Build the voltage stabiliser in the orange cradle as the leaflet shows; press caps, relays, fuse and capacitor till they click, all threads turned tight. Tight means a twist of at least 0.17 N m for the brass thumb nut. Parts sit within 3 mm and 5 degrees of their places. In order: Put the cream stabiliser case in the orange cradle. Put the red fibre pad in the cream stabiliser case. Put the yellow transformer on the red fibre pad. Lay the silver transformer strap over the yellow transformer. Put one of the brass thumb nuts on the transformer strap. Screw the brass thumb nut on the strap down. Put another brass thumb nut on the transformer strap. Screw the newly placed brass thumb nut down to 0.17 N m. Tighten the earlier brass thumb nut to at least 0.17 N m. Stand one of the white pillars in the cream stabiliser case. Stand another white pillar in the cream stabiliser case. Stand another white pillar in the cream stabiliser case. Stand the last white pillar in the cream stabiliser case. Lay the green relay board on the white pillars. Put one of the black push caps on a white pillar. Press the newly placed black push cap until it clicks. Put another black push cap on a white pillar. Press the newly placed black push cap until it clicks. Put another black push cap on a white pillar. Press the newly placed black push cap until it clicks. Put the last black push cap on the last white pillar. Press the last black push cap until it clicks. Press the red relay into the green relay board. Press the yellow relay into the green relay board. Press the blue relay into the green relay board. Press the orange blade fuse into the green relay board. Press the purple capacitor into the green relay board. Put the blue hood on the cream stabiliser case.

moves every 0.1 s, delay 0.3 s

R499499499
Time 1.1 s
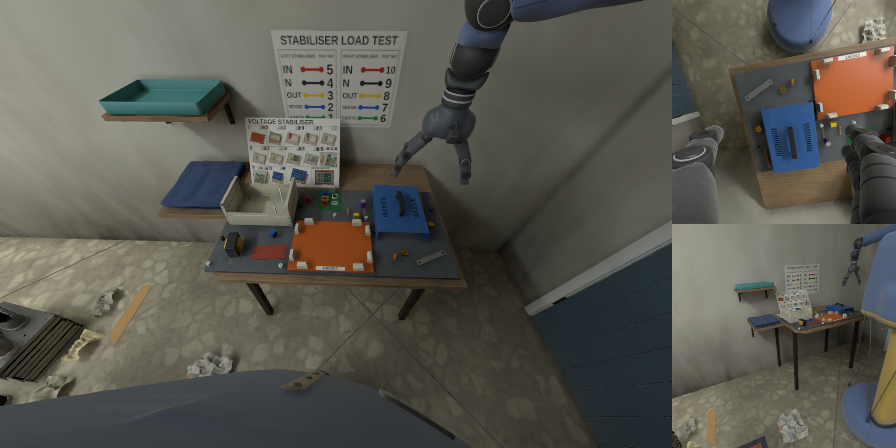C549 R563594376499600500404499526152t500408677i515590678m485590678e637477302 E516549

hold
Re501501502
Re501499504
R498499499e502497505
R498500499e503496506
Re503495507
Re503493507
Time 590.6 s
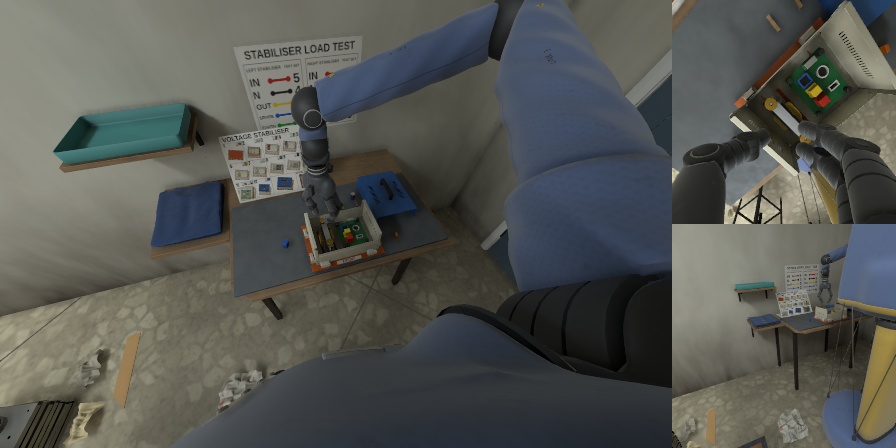C553 R485653376502600495582495444034t500471677i515527678m485527678e583526385 E483553

R456505492499543502500e477519506
R459510493500539502500e477520505
R466520493500534502500
R472529494500529502500
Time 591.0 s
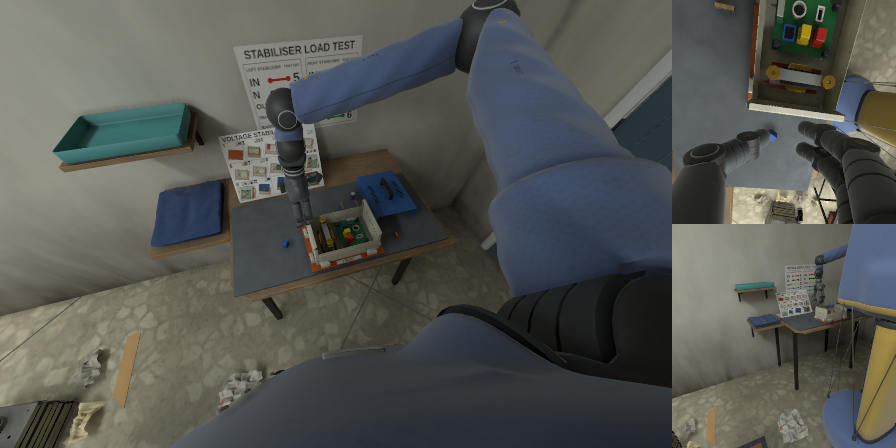C553 R465654373496600492530494405034t500471677i515527678m485527678e570533389 E483553

R478539495500522502500
R485545496500516501500
R491543497500509501500e492532500
R496536498501504501500e497524500
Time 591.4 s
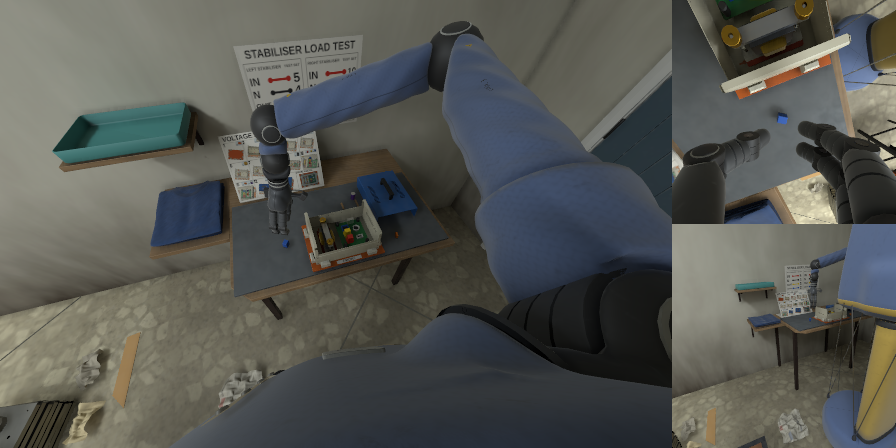C553 R452663372491599494483493402034t500471677i515527678m485527678e560543391 E483553

R499526499
R501519498
R500506500
hold
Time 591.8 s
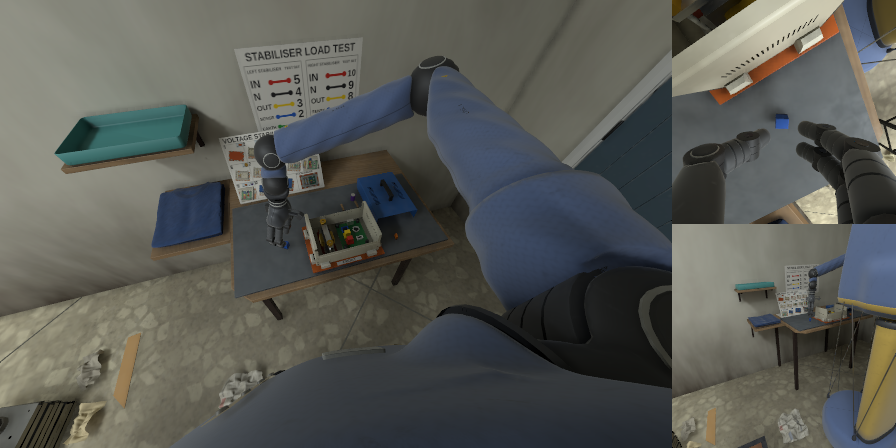C553 R448681371490599495471493405034t500471677i515527678m485527678e555556391 E483553

hold
hold
hold
hold
hold
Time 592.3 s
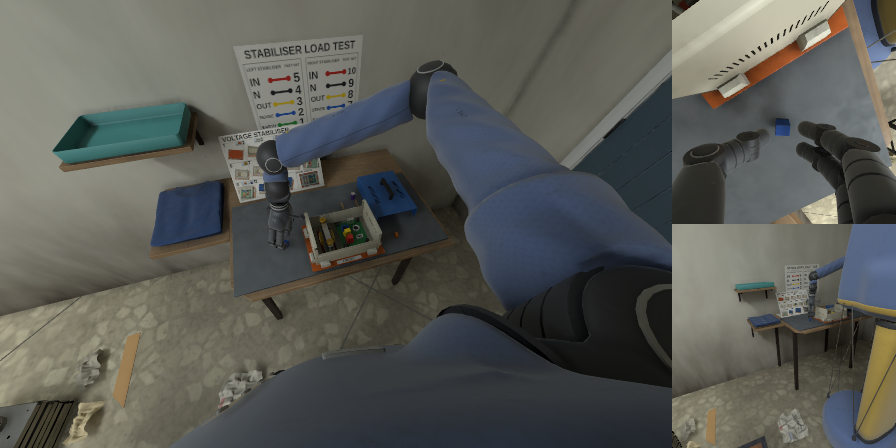C553 R449684371490599496471493404034t500471677i515527678m485527678e555559391 E483553

R499505499
R500512500
R500514499
R500512499
hold
R500502498
R499499499
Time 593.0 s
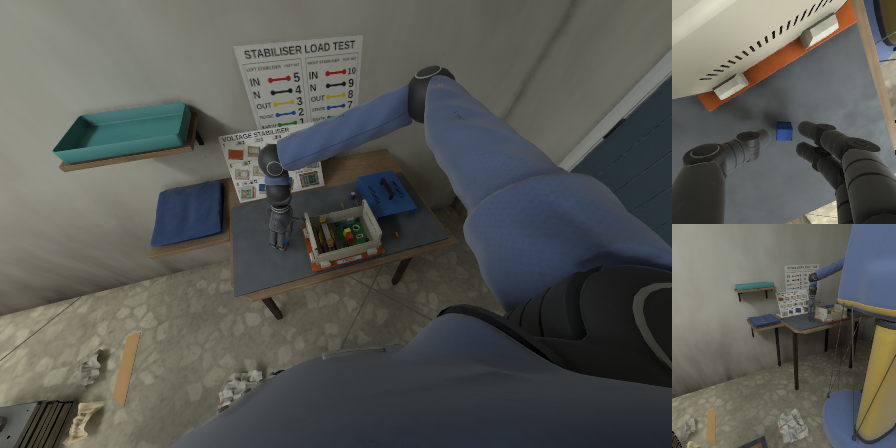C553 R449688371490599496471493404034t500471677i515527678m485527678e555562391 E483553

hold
hold
hold
Rt500505500i500494500m500495500
hold
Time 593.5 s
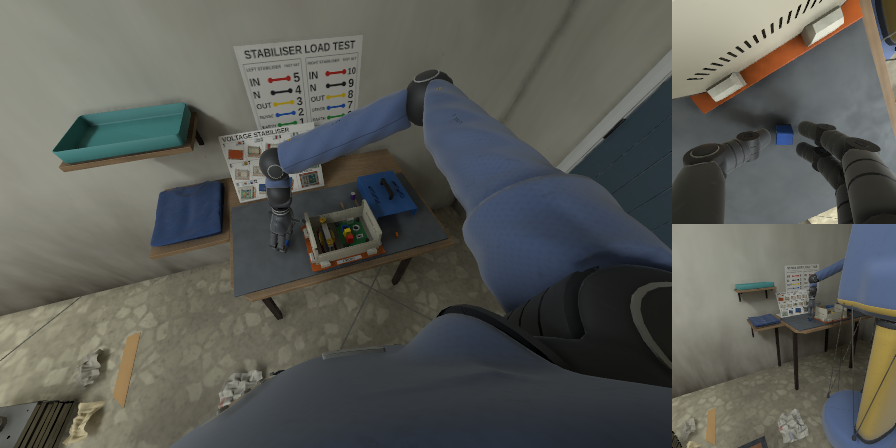C553 R449690371490599496471493404034t500471677i515527678m485527678e554564391 E483553

Rt500505500i500494500m500495500
Rt500505500i500494500m500495500
Rt500505500i500494500m500495500
Rt500505500i500494500m500495500
Rt500500499i500499499m500495500
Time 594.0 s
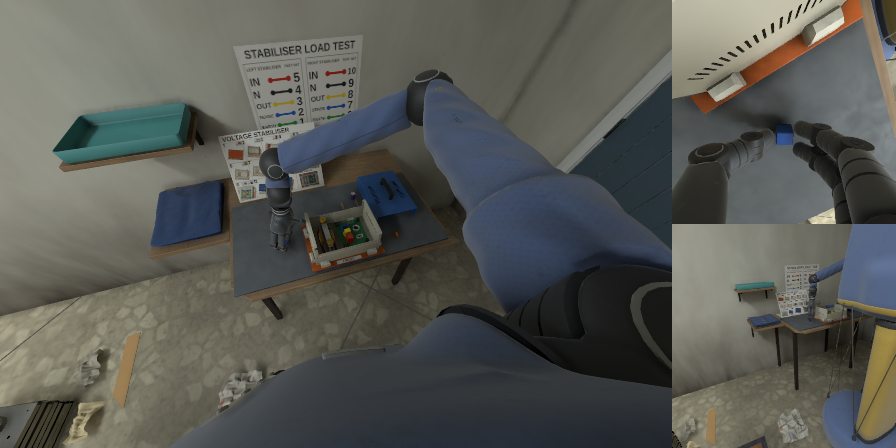C553 R449690371490599496471493404023t500476677i515521678m485522678e554564391 E483553

Rm500495500
Rt500504498i500496498m500499499
Rt500508499i500494499m500499499
Rt500507499i500495499m500500499
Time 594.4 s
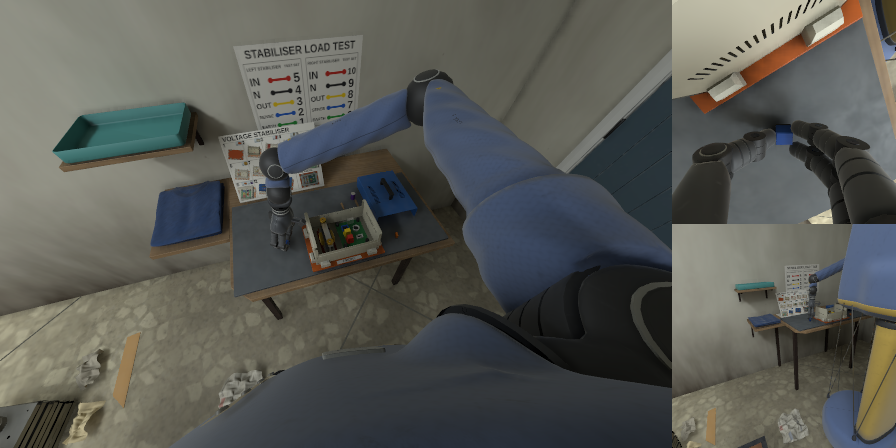C553 R449690371490599496471493404017t500478677i515518679m485518678e554564391 E483553

Rt500505499m500498499
R500497498t500505498i500494498m500496498
R500489499t500509497i500491498m500493498
R499478499t500513495i500488496m500491497
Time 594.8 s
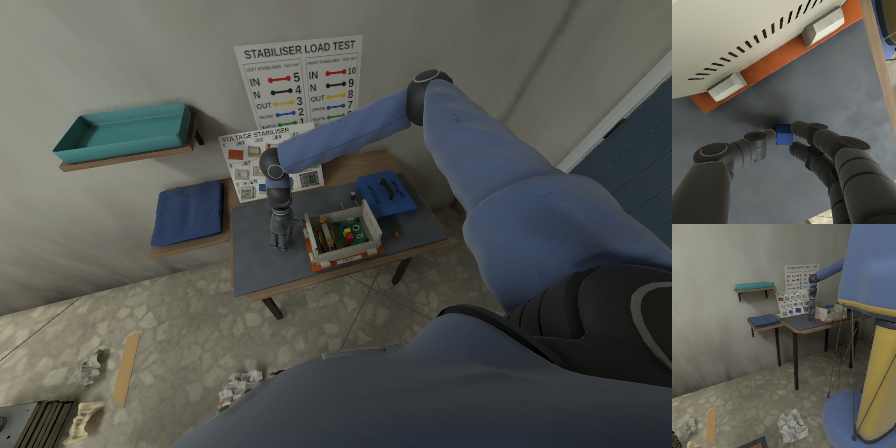C553 R449690371490599496471493404016t500480677i515518679m485518678e554564391 E483553

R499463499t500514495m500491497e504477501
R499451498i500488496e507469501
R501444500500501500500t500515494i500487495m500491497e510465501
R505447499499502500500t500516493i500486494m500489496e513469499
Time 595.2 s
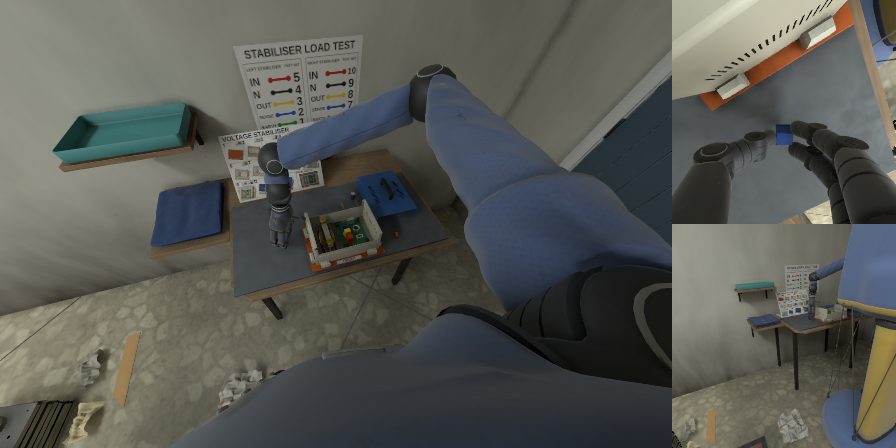C553 R449684371490599496471493404014t500480677i515517679m485517678e555561391 E483553

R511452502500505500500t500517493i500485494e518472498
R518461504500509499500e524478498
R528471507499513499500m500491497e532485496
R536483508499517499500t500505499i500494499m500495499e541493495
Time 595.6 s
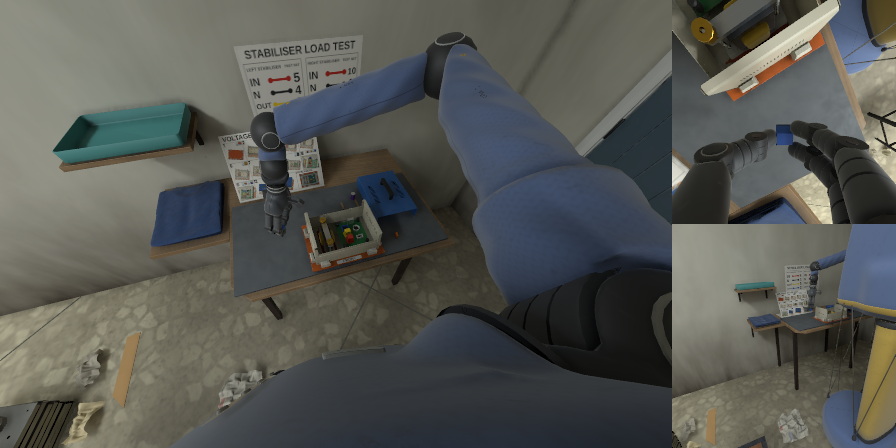C553 R450662372489599497469493405013t500481676i515517679m485516677e559547391 E483553

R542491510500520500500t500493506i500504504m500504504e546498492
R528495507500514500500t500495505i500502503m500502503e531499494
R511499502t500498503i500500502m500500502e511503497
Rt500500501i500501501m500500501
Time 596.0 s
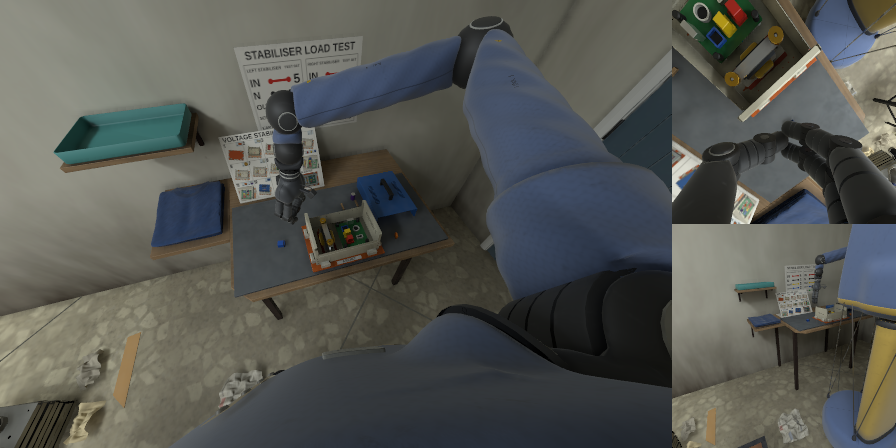C553 R463653375488599499450493414000t500494672i515506675m485507675e573541389 E483553

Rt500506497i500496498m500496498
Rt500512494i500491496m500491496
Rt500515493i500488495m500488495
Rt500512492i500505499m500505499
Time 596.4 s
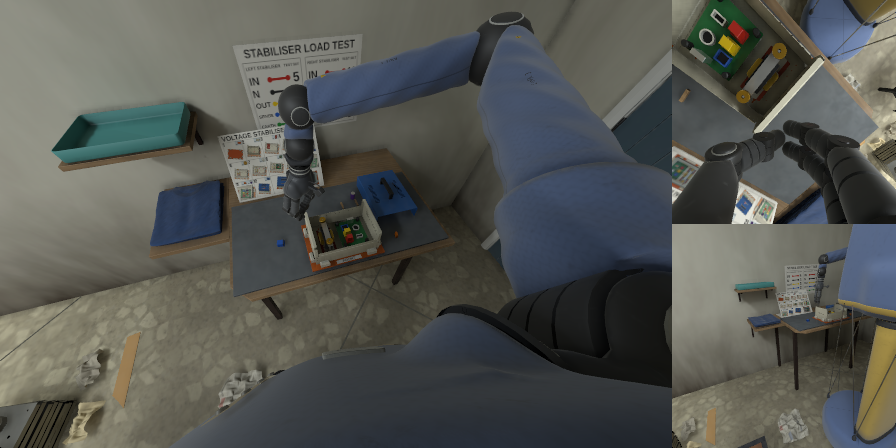C553 R468651376488599499442493419000t500490676i515508678m485509678e580539388 E483553

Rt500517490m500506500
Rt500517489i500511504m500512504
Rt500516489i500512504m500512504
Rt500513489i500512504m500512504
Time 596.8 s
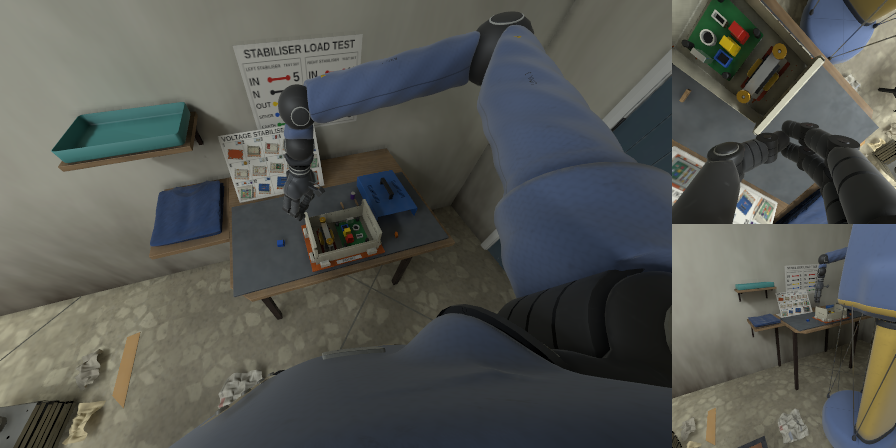C553 R468651376488599499443493418000t500497672i515508676m485509676e580539388 E483553

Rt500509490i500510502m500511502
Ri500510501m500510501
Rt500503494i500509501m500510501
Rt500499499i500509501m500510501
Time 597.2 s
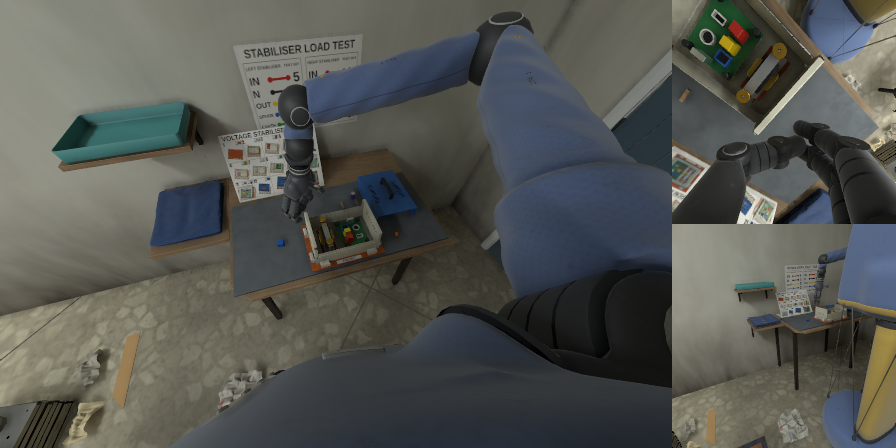C553 R468651376489599499443493418000t500516659i515523681m485523681e580539388 E483553

Rt500498499i500509500m500510500
Ri500508500m500509500
Rt500500499i500508500m500509500
Rt500501498i500509500m500509500
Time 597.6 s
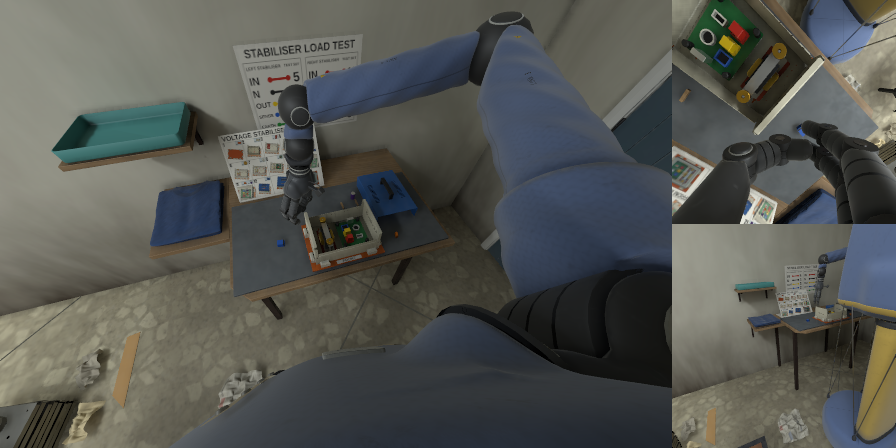C553 R468651376489599499443493418000t500519653i515534682m485535682e580539388 E483553

R496501500500501500500t500501497i500508499m500509499
R487508503500506498500t500501497i500508499m500508499
R477517507499510497500t500502497i500508499m500508499
R467526510499514496500t500501497i500509499m500509499e456511507
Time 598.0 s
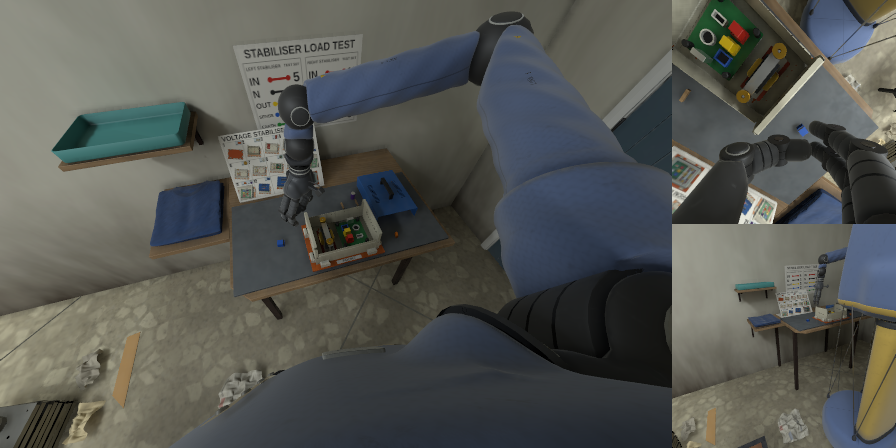C553 R468651377488599499442493419004t500519652i515544682m485546682e580539388 E483553

R464534512499516495500t500500498i500509498m500508498e447504506
R466540511499515496500t500499499i500509498m500508498e450511504
R473544508499512497500t500499499i500509498m500508498e463524503
R484544505500508499500t500500498i500509498m500507498
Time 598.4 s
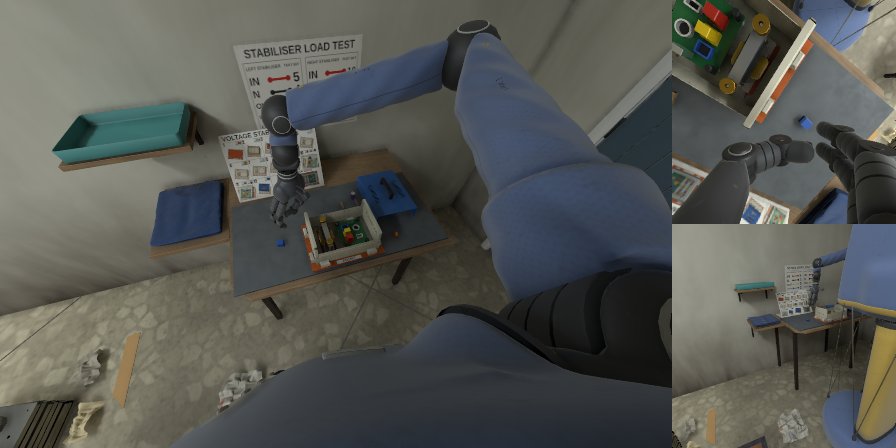C553 R458660380493600499430494429012t500520648i515554681m485556681e567542390 E483553

R491538502500504499500t500501498i500506499m500504499
R496527500t500501497
R498517499t500501497
R500508499501500501500t500501497
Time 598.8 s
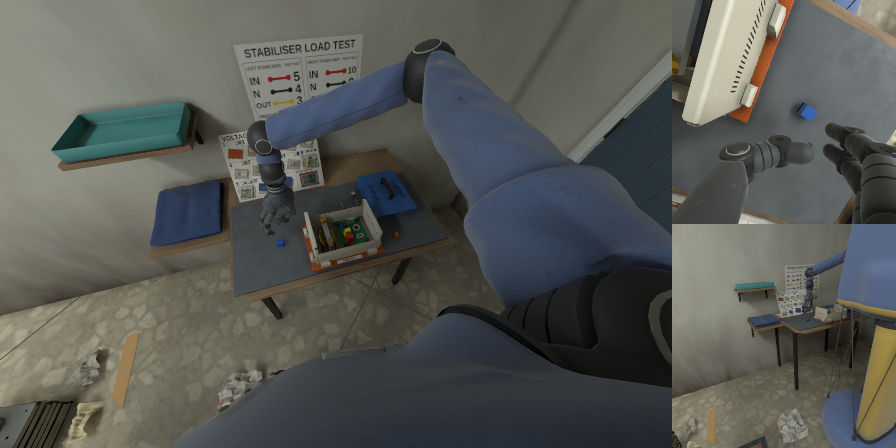C553 R449678384498600497419496441023t500520646i515564678m485565678e550550391 E483553

Rt500501498
hold
Rt500501500
Rt500500499
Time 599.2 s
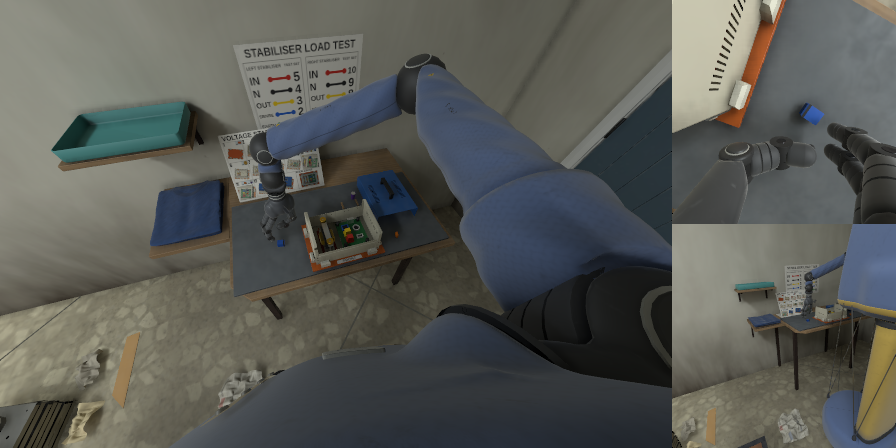C553 R448685384497600497419496441022t500521642i515566678m485566678e547556391 E483553

Rt500499498
Rt500499499
Rt500499498
Rt500500498
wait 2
R501498491500510500500t500500501
R503498481500521500500e504506500
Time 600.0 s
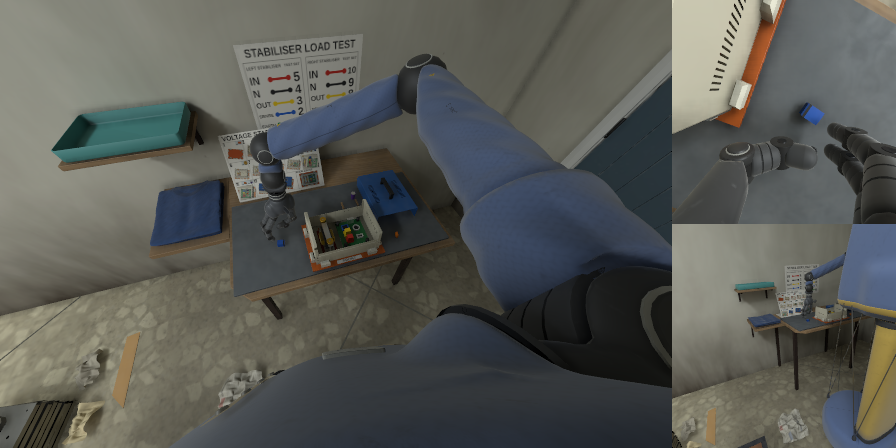C553 R448685384497600498419496441022t500521638i515566678m485566678e548556391 E483553

R506499472500530500500t500500502
R507499467500536500500
R507500468500536499500
R506499472500531499500t500500498e502512499
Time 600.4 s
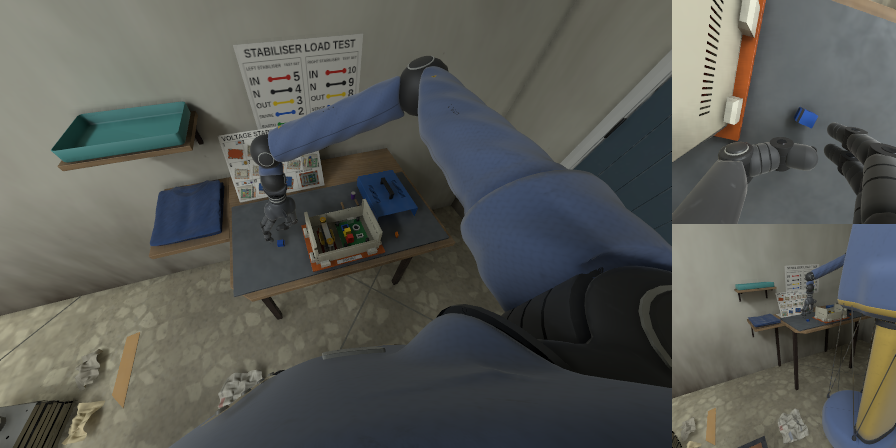C553 R449685379497600498409496458022t500521639i515566678m485566678e549557391 E483553

R504499479500523500500e502508499
R503499485500516500500e501506499
R501500492500509500500t500500499
hold
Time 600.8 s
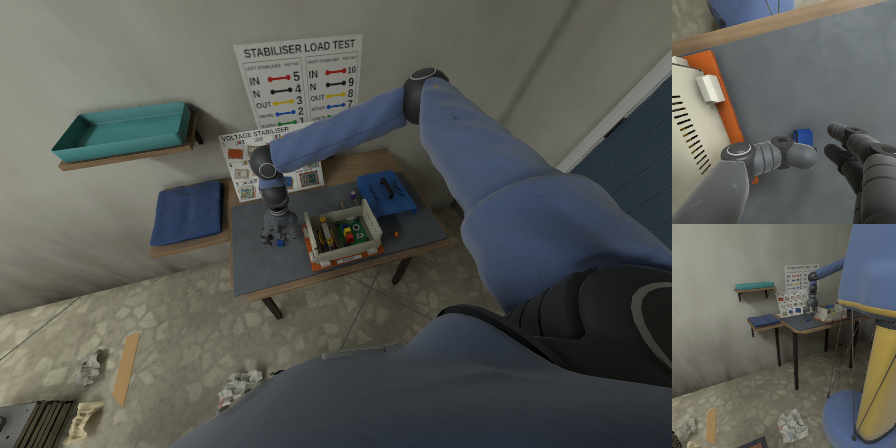C553 R452685368496600500400496506022t500521639i515566678m485566678e551563391 E483553

hold
Rt500500501
Rt500500502
hold
Rt500500502
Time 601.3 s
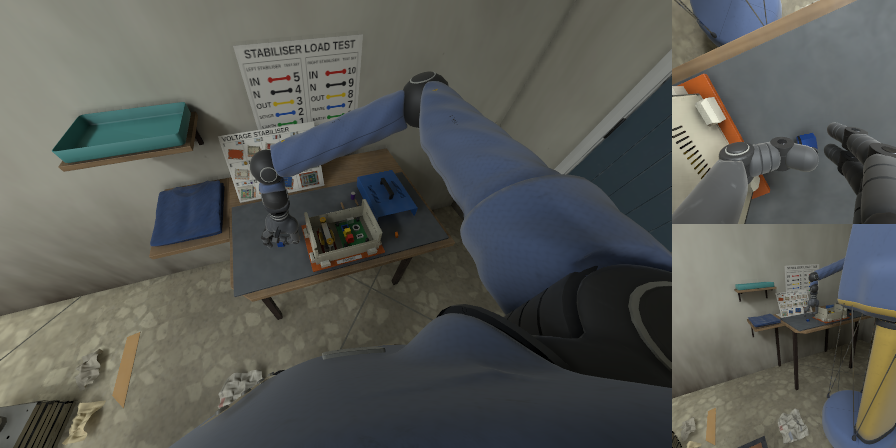C553 R452685365496600501401496517022t500521638i515566678m485566678e552565391 E483553

Rt500500501
Rt500500498
Rt500500498
Rt500500498
Rt500500499
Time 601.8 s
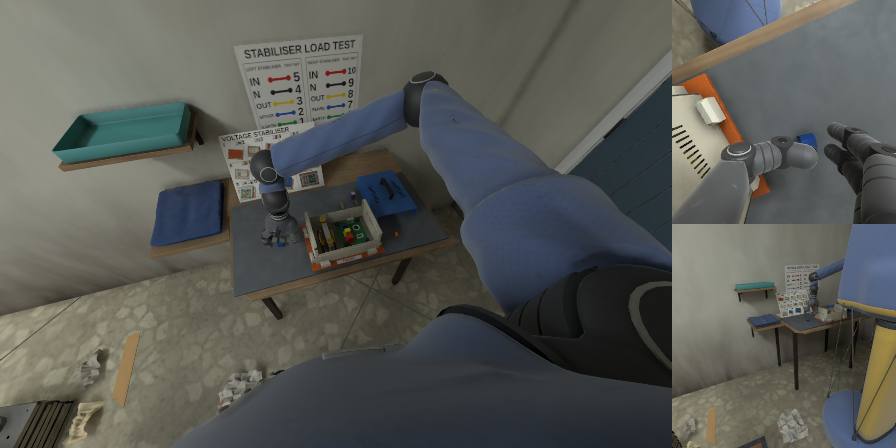C553 R452685365496600501401496516022t500521639i515566678m485566678e552565391 E483553

R500503500500497499500
R500508501500494499500
R500511501t500500501
R500511500500498500500t500500502
R500510499t500500502
R500509498t500500502
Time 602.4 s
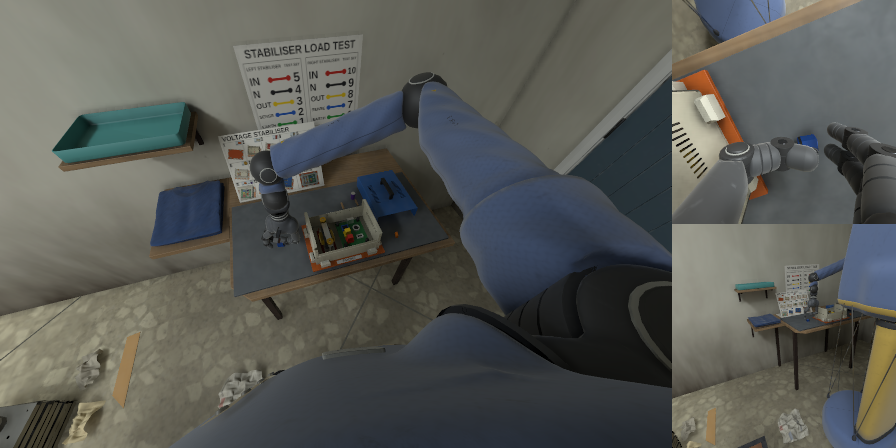C553 R452687366497600501401497512022t500521637i515566678m485566678e551565391 E483553

R502506499t500500501
R503501499t500500498
R503497500t500499498
R503496500
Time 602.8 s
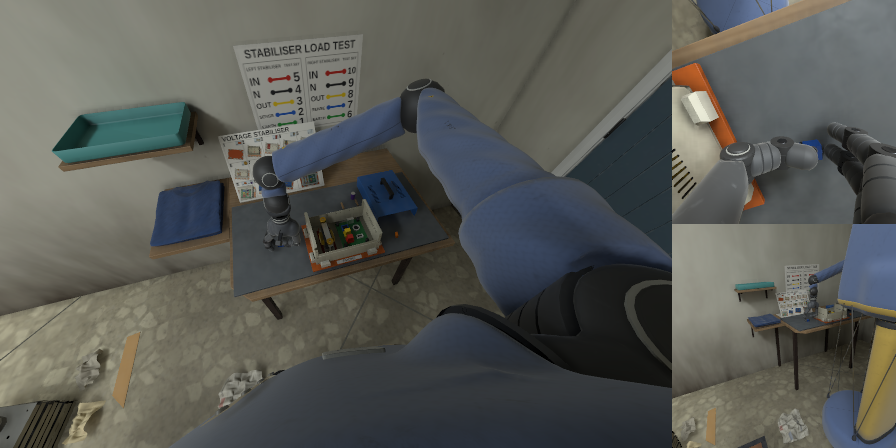C553 R453692366497600500401497511022t500521640i515566678m485566678e551569390 E483553

R502495499t500500499
R502495499
R502495499t500501500
R503496500t500500501
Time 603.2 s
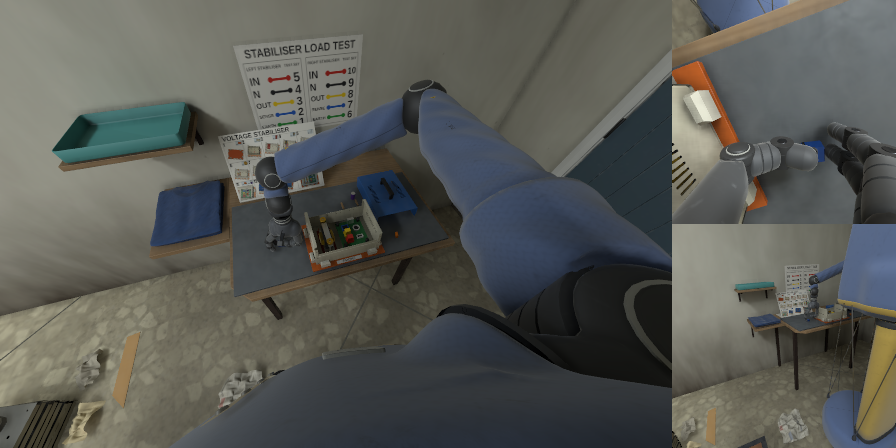C553 R454692366497600500401497510023t500521638i515566678m485566678e553569390 E483553

R503496500t500500502
R502496499t500500502
R502496499t500500502
R503496499t500500501
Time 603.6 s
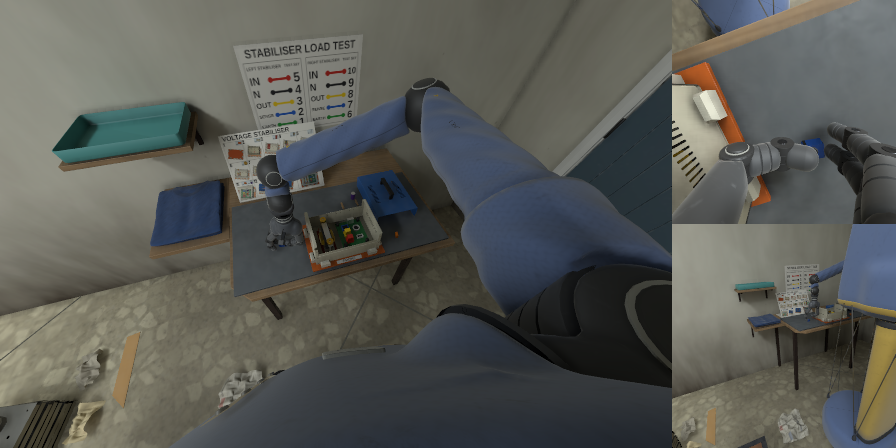C553 R455691366497600500401497511022t500522638i515566678m485566678e554568390 E483553

R503496500t500500498
R503496499t500499498
R503496499
R504497499t500500499
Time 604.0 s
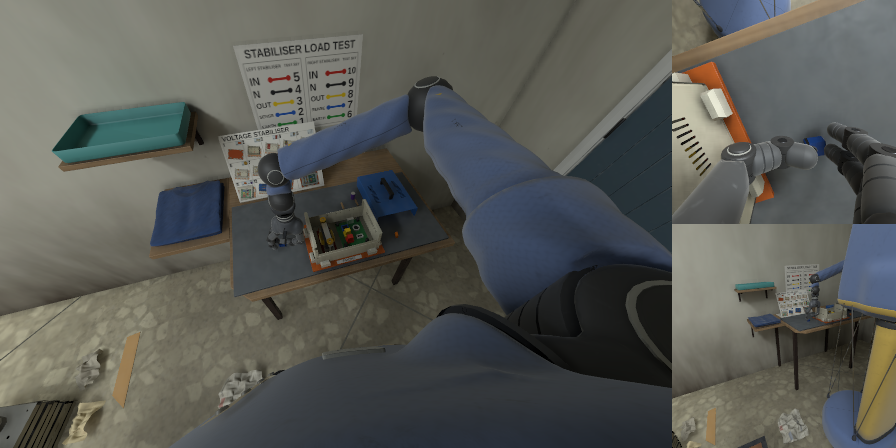C553 R457689366497600500401497511022t500521640i515566678m485566678e556567390 E483553

R504497500
R504497500e504497500
R503497500t500500501e504497500
R503497500e505498500
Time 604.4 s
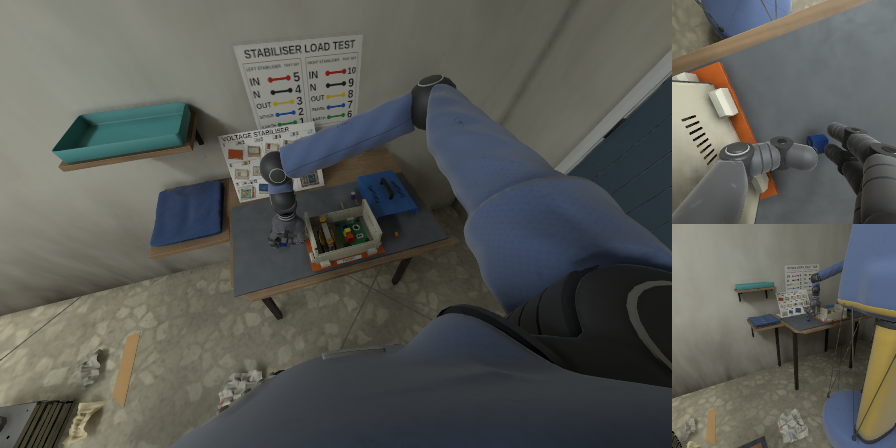C553 R458688366497600500401497510023t500521638i515566678m485566678e557566390 E483553

R503497500t500500502
R504496499t500500502
R503492499
R501489499t500500498
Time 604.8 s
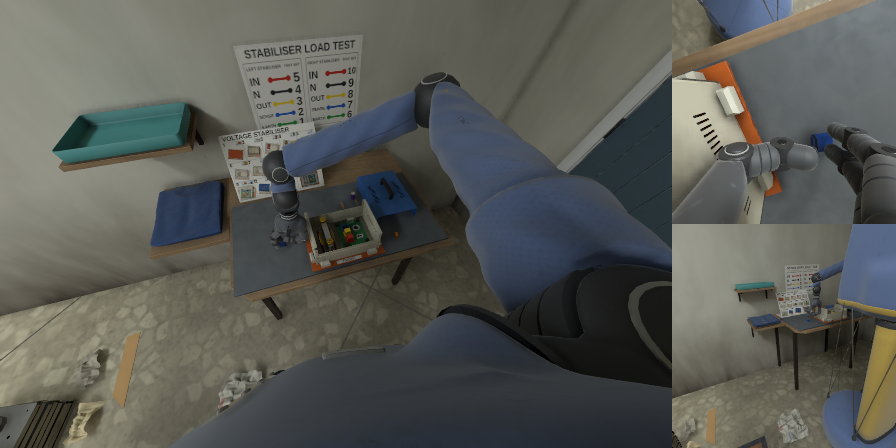C553 R460688367497600500401497511022t500521639i515566678m485566678e559565390 E483553

R499491499t500500498
hold
Rt500500499
hold
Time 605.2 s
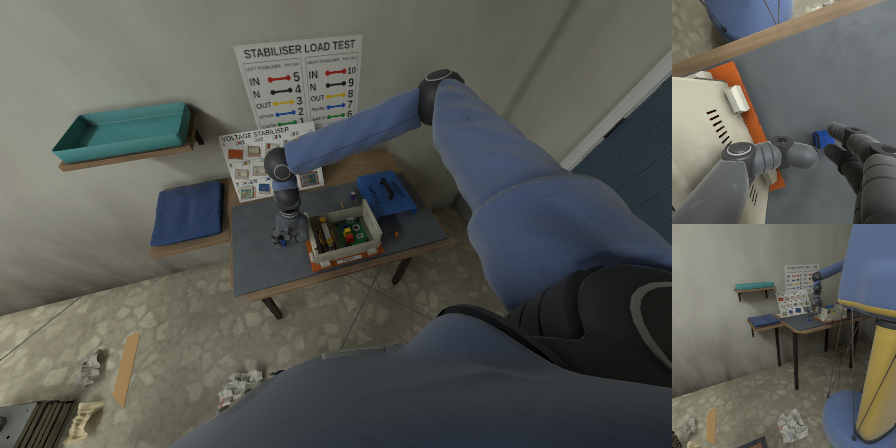C553 R461685367497600501401497511022t500521640i515566678m485566678e560563390 E483553

hold
Rt500500501
Rt500500502
Rt500500502
Rt500500502
Rt500500501
Rt500500498
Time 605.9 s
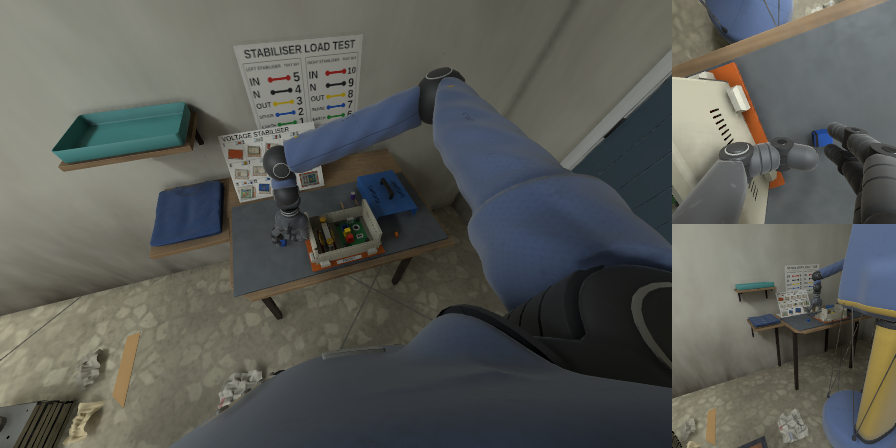C553 R461684367497600500401497511022t500521639i515566678m485566678e560563390 E483553

R500498499t500499498
R500490499
R500481499t500500499e499480501
R499474499
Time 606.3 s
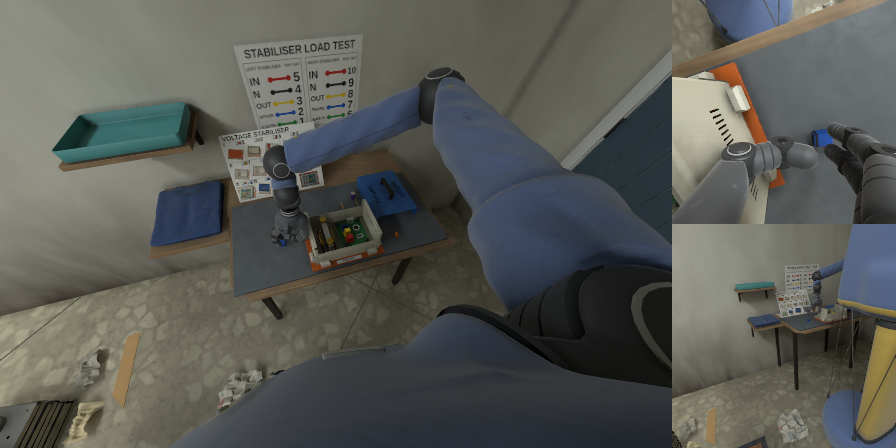C553 R461684367497600500401497511022t500521639i515566678m485566678e560563390 E483553

R499471499t500501500
R500476498
R500484499t500500502e499476500
R499492499t500500502
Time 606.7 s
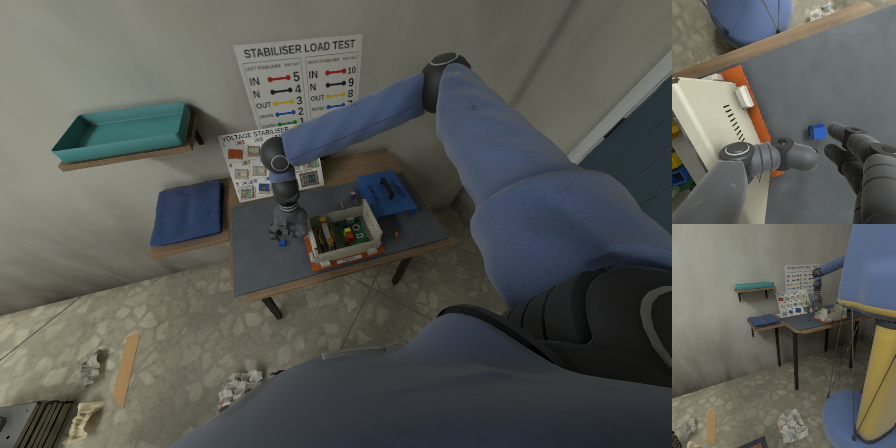C553 R461676367497600501401497510022t500521638i515566678m485566678e560556391 E483553

R498495500t500500502
Rt500500501
Rt500500498
R499499499500501500500t500492510i500497500m500496500
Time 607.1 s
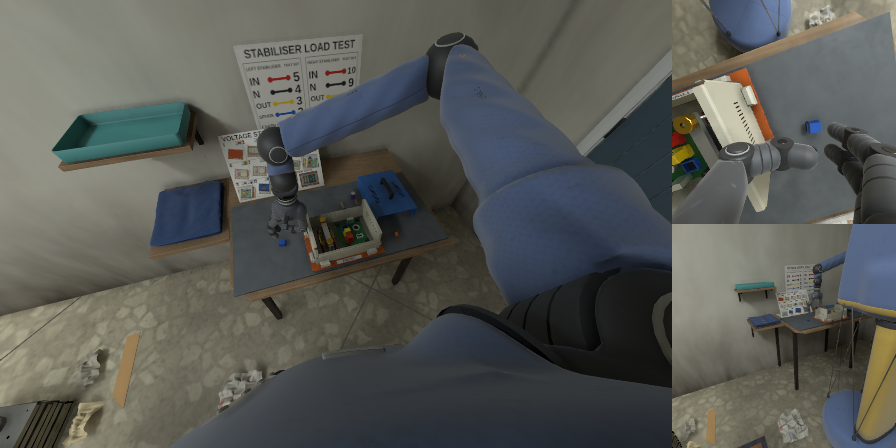C553 R461670367497600501401497511022t500521640i515566678m485566678e560547391 E483553

R494499499500509500500t500461532i500489500m500488500
R486499501500519500500t500447535i500488500m500488500e488504502
R478499503500531499500i500488500m500488500e473490500
R472498505500539499500t500441508i500488500m500488500e469489500
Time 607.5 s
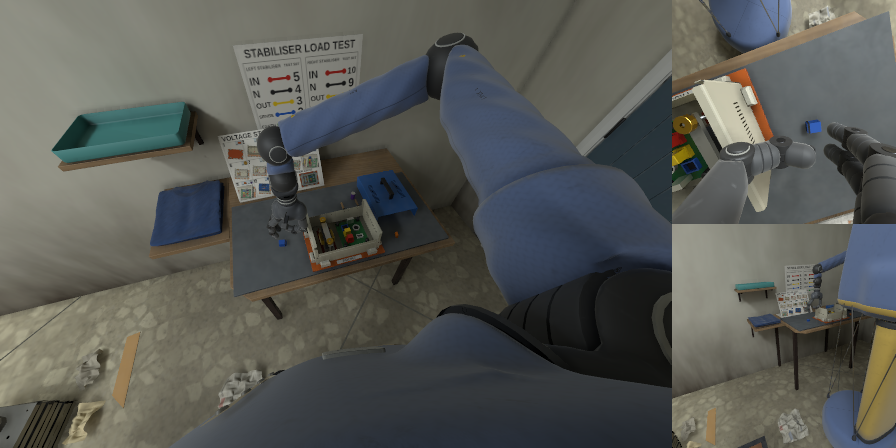C553 R461670367497600500401497512025t500517646i515565678m485564678e560547391 E483553

R471499505501540499500t500458501i500488500m500488500e472501500
R473501504501537500500t500480498i500488500m500488500e478512500
R478510503500532500500t500507498i500488500m500488500e481518500
R483516503500525500500t500514499i500488500m500488500
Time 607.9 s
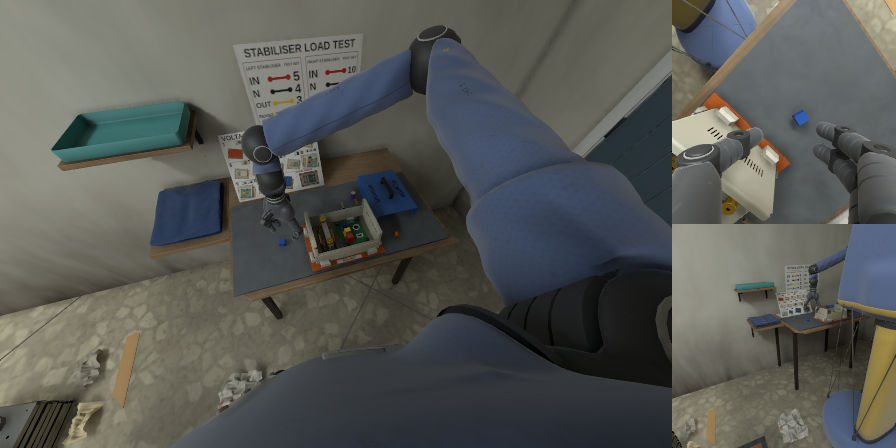C553 R452670369498600501417498556077t500449679i515549678m485548678e550545391 E483553

R487524502501518500500t500512500i500495500m500495500
R491530500501511500500t500512500i500495500m500496500
R495525499501506500500t500512500m500498500
R498517499t500512500
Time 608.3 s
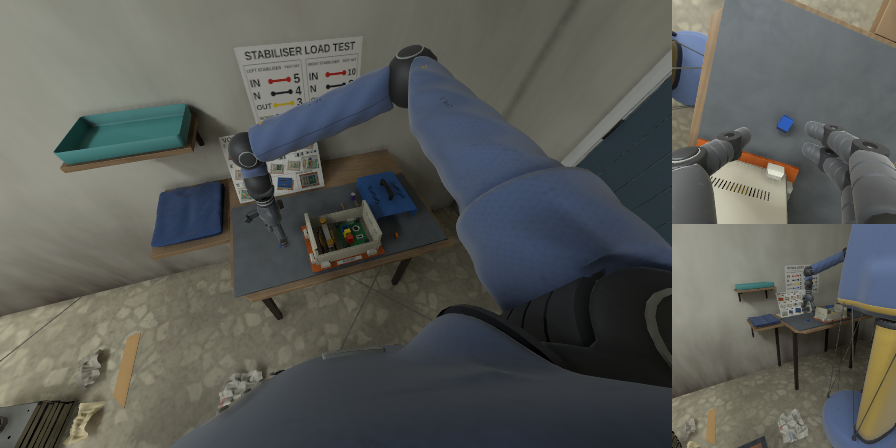C553 R443677371500600501449499586064t500448676i515535678m485534678e541552391 E483553

R500508498t500501500
Rt500504499i500495499m500495499
Rt500505500i500499500m500499500
Rt500505500
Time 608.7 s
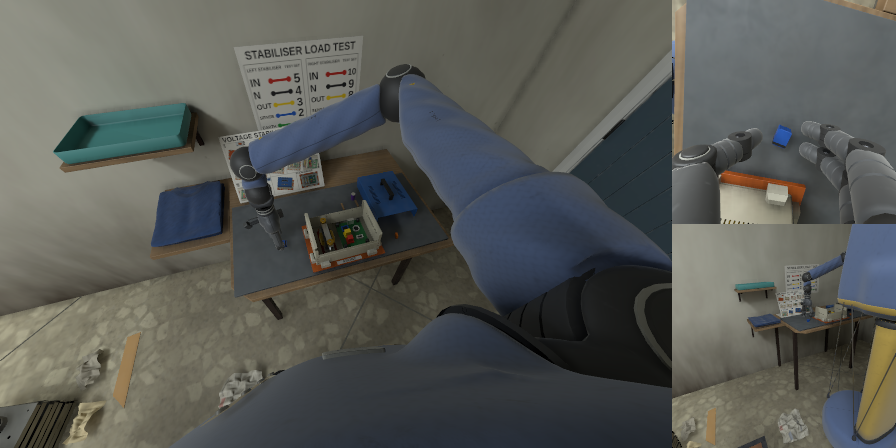C553 R442687371500600502456498590047t500462677i515532678m485532678e538561390 E483553

R499499499t500506500i500499500m500499500
Ri500496500m500496500
Rt500504500
Rt500504500
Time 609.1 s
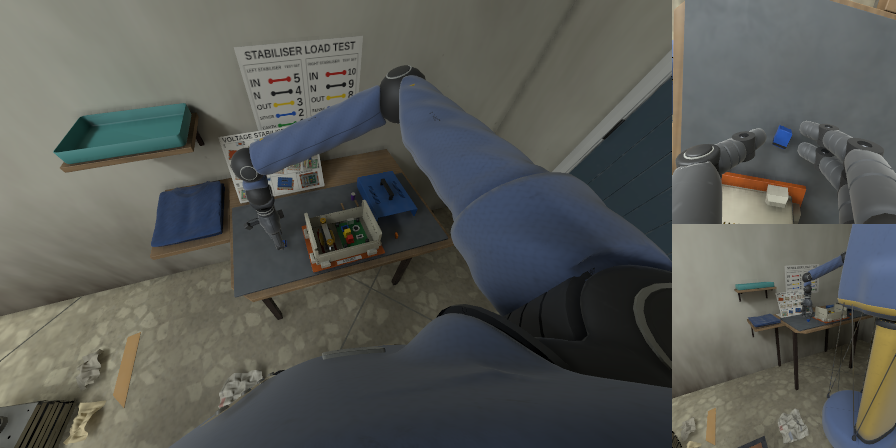C553 R442687371500600502456498590042t500466676i515530678m485530678e538561390 E483553

Ri500498499m500498499
Ri500499500m500500501
Rt500502500i500497500m500498500
Rt500501501i500501501m500500501
